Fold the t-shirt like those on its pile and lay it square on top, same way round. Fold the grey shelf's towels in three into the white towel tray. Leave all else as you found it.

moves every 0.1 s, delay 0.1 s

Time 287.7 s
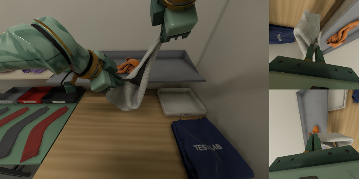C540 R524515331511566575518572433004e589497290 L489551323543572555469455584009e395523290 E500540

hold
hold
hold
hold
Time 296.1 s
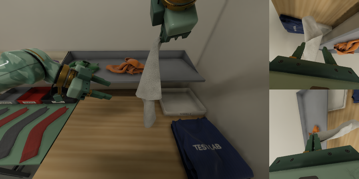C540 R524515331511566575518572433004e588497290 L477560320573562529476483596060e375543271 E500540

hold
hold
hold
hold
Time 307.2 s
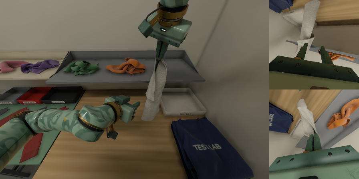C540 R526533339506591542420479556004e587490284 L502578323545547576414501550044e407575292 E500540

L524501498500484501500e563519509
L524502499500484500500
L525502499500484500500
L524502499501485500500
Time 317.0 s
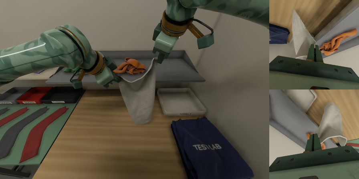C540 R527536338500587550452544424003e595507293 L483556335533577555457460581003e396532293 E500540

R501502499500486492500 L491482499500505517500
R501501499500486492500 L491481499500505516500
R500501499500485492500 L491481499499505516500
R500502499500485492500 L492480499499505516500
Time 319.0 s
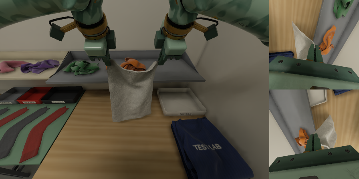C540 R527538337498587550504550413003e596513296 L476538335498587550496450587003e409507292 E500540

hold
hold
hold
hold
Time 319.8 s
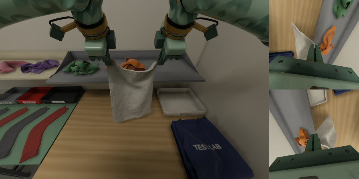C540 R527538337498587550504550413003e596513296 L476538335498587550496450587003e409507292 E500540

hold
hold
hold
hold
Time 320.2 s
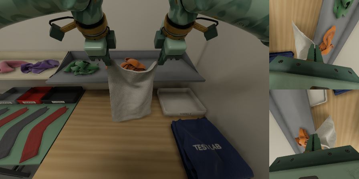C540 R527538337498587550504550413003e596513296 L476538335498587550496450587003e409507292 E500540

hold
hold
hold
hold
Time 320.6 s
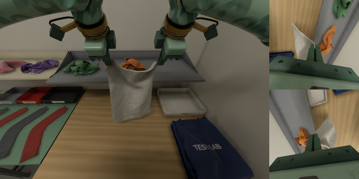C540 R527538337498587550504550413003e596513296 L476538335498587550496450587003e409507292 E500540

hold
hold
hold
hold
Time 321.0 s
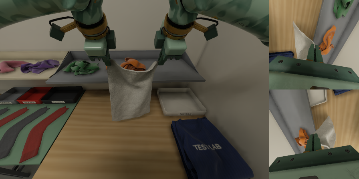C540 R527538337498587550504550413003e596513296 L476538335498587550496450587003e409507292 E500540

hold
hold
hold
hold
hold
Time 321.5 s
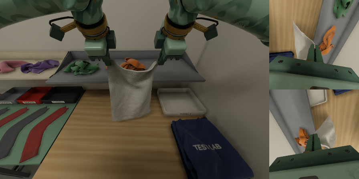C540 R527538337498587550504550413003e596513296 L476538335498587550496450587003e409507292 E500540

hold
hold
hold
hold
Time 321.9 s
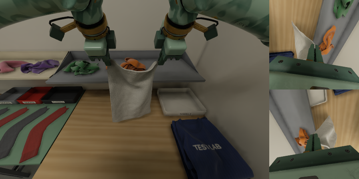C540 R527538337498587550504550413003e596513296 L476538335498587550496450587003e409507292 E500540

hold
hold
hold
hold
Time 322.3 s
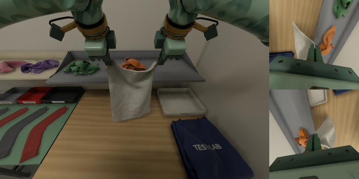C540 R527538337498587550504550413003e596513296 L476538335498587550496450587003e409507292 E500540

hold
hold
R499501507 L496501506
R499504514 L491503513
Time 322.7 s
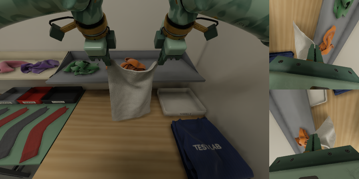C540 R527538338498587550504550413003e596513296 L476538335498587550496450587003e409507292 E500540

R499507520e494515509 L486507520
R499509523 L485510523
R499512522 L486512521
R499514518 L488513518
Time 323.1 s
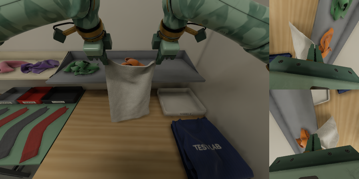C540 R527541346498587549504549413003e593518299 L470541344498587549496450587003e406512293 E500540

R500515513 L491514514
R500516510 L494516510
R500518507 L497518506500500500500
R500520504499500500500 L498521504499500500500
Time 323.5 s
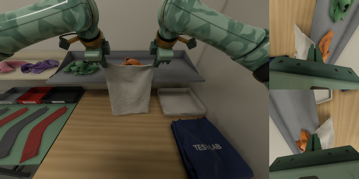C540 R527548352498587549504550413003e592524301 L467548350498587550496450587003e404519294 E500540

R501524502498500500500 L499524502498500500500
R501525501 L499525501498500500500
R501521500499500499500 L500521500e498516504
R501515499 L500515499499500500500
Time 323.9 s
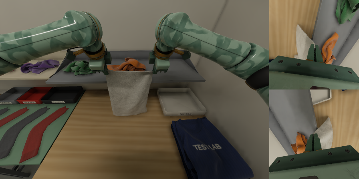C540 R527557354498588548504548412003e592531302 L466557351498588548496452588003e403525296 E500540

R501508499499500500500 L500507499
hold
hold
hold
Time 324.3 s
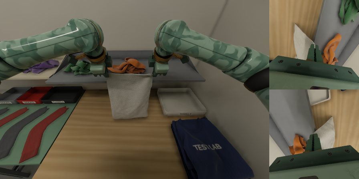C540 R527561354498588547504547412003e593533302 L466561351498588547496453588003e403528296 E500540

hold
hold
hold
hold
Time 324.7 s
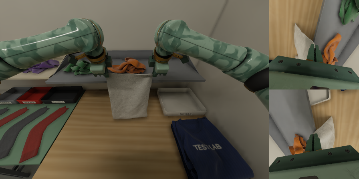C540 R527561354498588547504547412003e593533302 L466561351498588547496453588003e403528296 E500540

hold
hold
hold
hold
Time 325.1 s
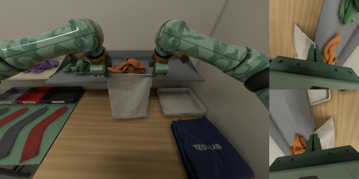C540 R527561354498588547504547412003e593533302 L466561351498588547496453588003e403528296 E500540

hold
hold
hold
hold
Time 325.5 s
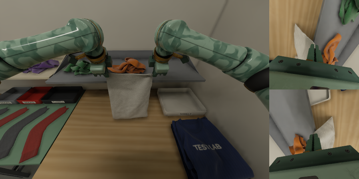C540 R527561354498588547504547412003e593533302 L466561351498588547496453588003e403528296 E500540

hold
hold
hold
hold
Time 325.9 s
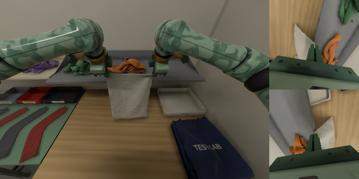C540 R527561354498588547504547412003e593533302 L466561351498588547496453588003e403528296 E500540

hold
hold
hold
hold
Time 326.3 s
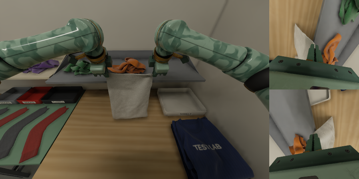C540 R527561354498588547504547412003e593533302 L466561351498588547496453588003e403528296 E500540

hold
R499503492499499500500 L499504492499500500500
R499507483497499500500 L499508483497500500500
R499512476496500500500 L499512476496500500500
R499515473496500500500 L499515473496501500500
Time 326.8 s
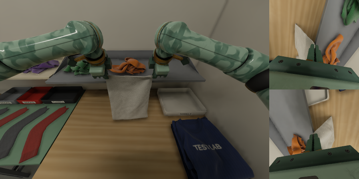C540 R527563350498589545504545411003e594533302 L466563347498589545496455589003e402528295 E500540

R499518472495500500500 L499518473495501500500
R499520473494500499500 L499520474494500500500
R499522475493500499500 L499522475493500500500
R499524477493500500500e502513500 L499524476493500500500
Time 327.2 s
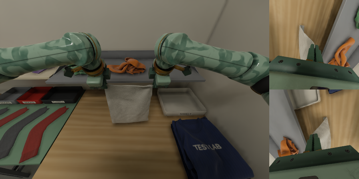C540 R527569340498591541504541409003e597534301 L466569338498591541496459591003e398529294 E500540

R500525478493500500500 L499525477493500500500
R500526478493500500500 L500526478493500500500
R500527478494500500500 L500527479493500500500
R500527478494500500500 L500527479494500500500
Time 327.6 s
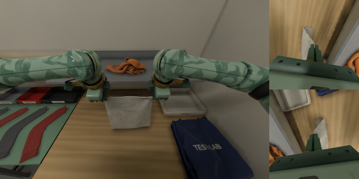C540 R527582330499595530504530405003e598539301 L466582327498595530496470595003e396533293 E500540

R500526478493500500500 L500526479494500499500
R500525478493500499500 L500525478494500499500
R500525478494500499500 L500525478494500500500
R500525478495500500500 L500525478494500500500
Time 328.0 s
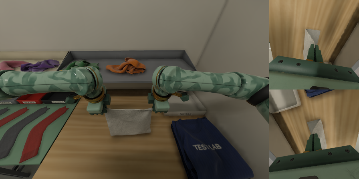C540 R527593320499598521504521402003e599545300 L466593318499598522496478597003e395539293 E500540

R500524478495500500500 L500524477494500500500
R500524477494500500500 L500524477495500500500e498519498
R500524477494500500500 L500524478495500500500
R500524478495500500500 L500524478495500500500
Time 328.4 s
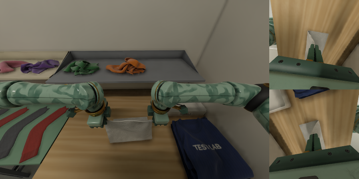C540 R527603312500599515504515401003e599551300 L466603309499599515496485599003e394546292 E500540

R501524477495500500500e501522495 L501524477495500500500
R501524477495500500500e501521495 L501524477494500499500
R501524477494500500500 L501524477494500499500
R500524477494500500500 L500524478494500500500
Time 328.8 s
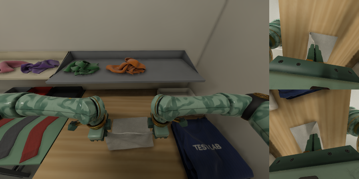C540 R527615301500600506504506400003e599559298 L466615299500600506496494600003e394553291 E500540

R501524477494500500500 L501524477494500500500
R501524477494500500500 L501524477494500500500
R501524477493500500500 L501523477494500499500
R501523477493500500500 L501523478493500499500
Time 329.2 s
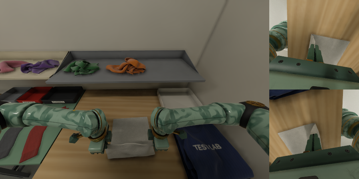C540 R527624293500600499504499400003e600567295 L466624290500600499496501600003e395561290 E500540

R501518482495500500500 L501518482495500500500
R501512488497500500500 L501512488497500500500
R500506494 L500506493498500500500
hold
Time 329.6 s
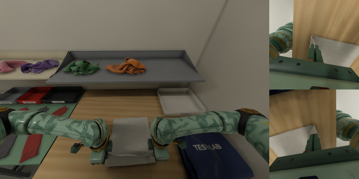C540 R528633284500599490504490401003e600573293 L467633281500600490496510599003e395567288 E500540

hold
hold
hold
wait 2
R500500500499500500500 L500500501
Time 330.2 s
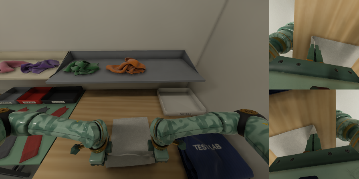C540 R528634284500599490504490401003e600573293 L467634281500599490496510599003e395567288 E500540

R500500505497500500500 L500500506497500500500
R500501512494500499500 L500501512494500500500
R500503518491500499500 L500502517491500500500
R499504521490500500500 L499504520490500499500
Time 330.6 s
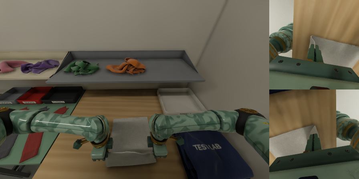C540 R527634287501599483504483401003e599572293 L467634284500599484496516599003e396567288 E500540

R499505522489500500500 L499505521489500499500
R499507522489500500500 L499507520488500499500
R499510521488500500500e486507503 L500509520488500499500
R499512520488500500500 L500512519488500499500
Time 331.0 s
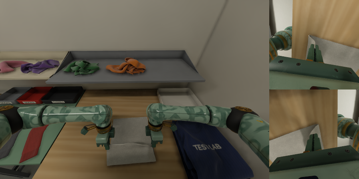C540 R527637297501594467504467406003e596572295 L466637293502594467496533594003e398567290 E500540

R500514518488500499500 L499514518488500500500
R500516517489500499500 L499516516488500500500
R500517516489500499500 L499517515489500500500
R500518515490500499500 L500518514490500500500
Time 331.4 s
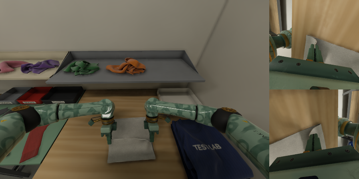C540 R527644305502587450504450413003e587576297 L466644301502586450497550586003e406570293 E500540

R500519513491500499500 L500519513491500500500
R500520512491500500500 L499520511491500500500
R500516509493500500500 L499517508493500500500
R500512505495500499500 L500512505496500500500
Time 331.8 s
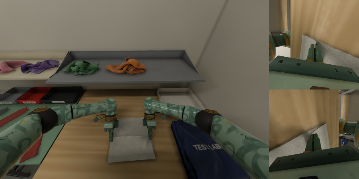C540 R526651310503579439504439421003e575580298 L466651306502579439497561579003e416576296 E500540

R500506502 L500505502498500500500
R500502500500500500500 L500501500
hold
hold
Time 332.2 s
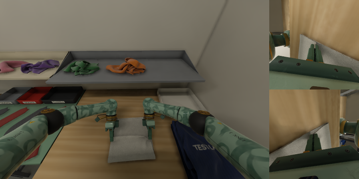C540 R526654311503577436504436424003e569582298 L466654307502576436497564576003e421578296 E500540

hold
R504500504498500500500 L499502500498500500500
R506501507496500500500 L499503500497500500500
R504501505 L500502500497500500500
